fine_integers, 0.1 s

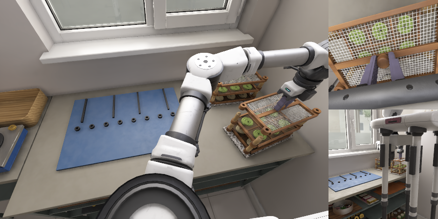R 538 -536 963, 0 0 -100, 18 -98 0, 22. Base. Head -10 50. Camera 246 -13 1401, 63 -11 -77, -18 -98 0
53820,-53566,96298,31255,2761,31,2248,0,0,0,-1762,8783

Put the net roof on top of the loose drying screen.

53838,-53494,95974,31247,2827,23,1300,-9,-1,-2,-1755,8783
